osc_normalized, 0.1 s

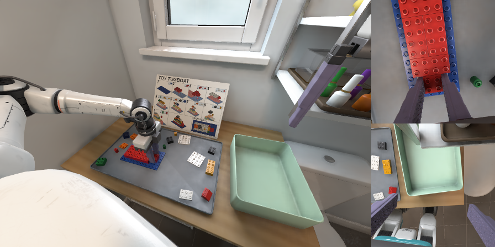R 426 -112 359, 0 0 -100, 0 -100 0, 128. L 355 343 30, 0 0 -100, 97 26 0, 30. Base. Head 31 40. Camera 142 44 514, 65 40 -64, 52 -85 0

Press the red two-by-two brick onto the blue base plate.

[0.000, 0.000, 0.000, 0.000, 0.000, 0.000, -1.00, 0.000, 0.000, 0.006, 0.003, -0.002, 0.000, 0.37, 0.000, 0.000, 0.000, 0.000, 0.000]
